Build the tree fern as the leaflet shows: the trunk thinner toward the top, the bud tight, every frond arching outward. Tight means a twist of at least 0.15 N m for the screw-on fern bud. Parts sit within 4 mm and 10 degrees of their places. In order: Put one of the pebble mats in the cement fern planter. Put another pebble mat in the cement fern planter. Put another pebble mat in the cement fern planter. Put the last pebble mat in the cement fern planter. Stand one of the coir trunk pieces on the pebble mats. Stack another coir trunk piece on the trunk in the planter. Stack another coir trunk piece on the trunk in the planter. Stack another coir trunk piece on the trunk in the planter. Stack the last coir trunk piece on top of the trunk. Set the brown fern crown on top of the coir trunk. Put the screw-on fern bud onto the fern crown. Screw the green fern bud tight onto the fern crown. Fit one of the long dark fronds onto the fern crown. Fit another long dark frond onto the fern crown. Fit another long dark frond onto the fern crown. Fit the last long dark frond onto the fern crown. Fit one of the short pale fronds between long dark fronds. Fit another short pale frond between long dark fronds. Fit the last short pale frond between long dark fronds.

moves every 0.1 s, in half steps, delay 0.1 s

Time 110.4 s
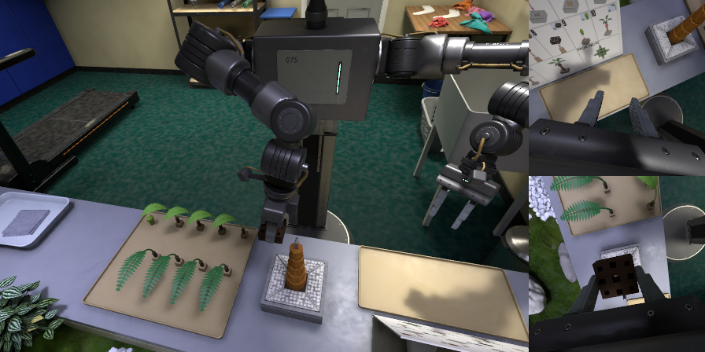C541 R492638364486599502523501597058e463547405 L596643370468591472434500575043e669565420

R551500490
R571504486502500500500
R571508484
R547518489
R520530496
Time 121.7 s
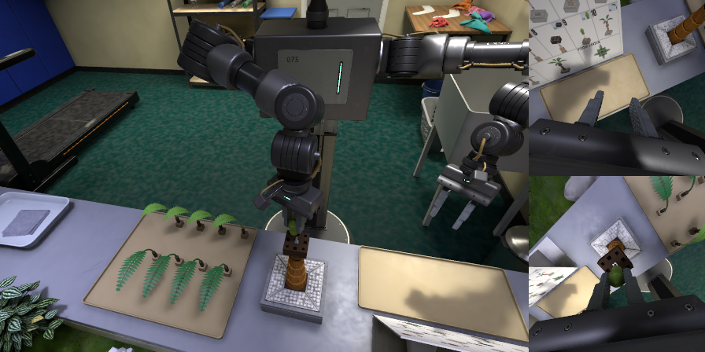C541 R506632360500600499420501560023e464546405 L597643370468591472434500575043e669564420

hold
hold
R502514504500500502500
R503526508
R503532508
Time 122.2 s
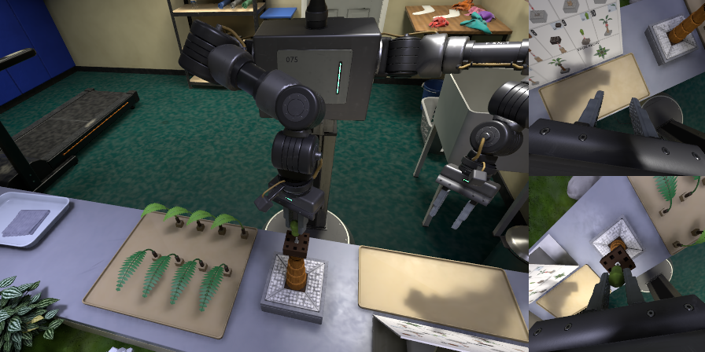C541 R506633360501600499420501560023e464546405 L596643370468591472434500575043e669564420

R500526502
R498520500
R500514500498500500500
R500508500
hold
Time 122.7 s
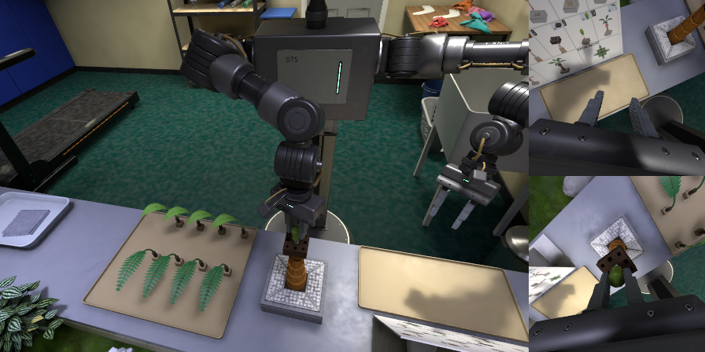C541 R506639361500600498420501560023e464550404 L596643370468591472434500575043e669564420

hold
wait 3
R498498500
hold
hold
R498504500
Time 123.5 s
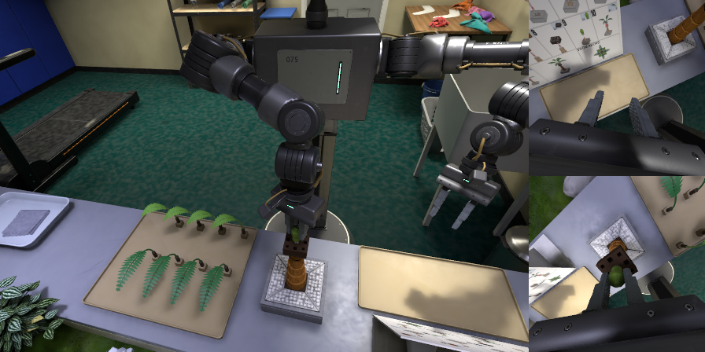C541 R506639361500600498420501560023e464550404 L596643370468591472434500575043e669564420

R498510500500508500500
R498510500500550500500
R498506500500596500500
R496502500500624500500e506512495
R496500500500628500500e506502499
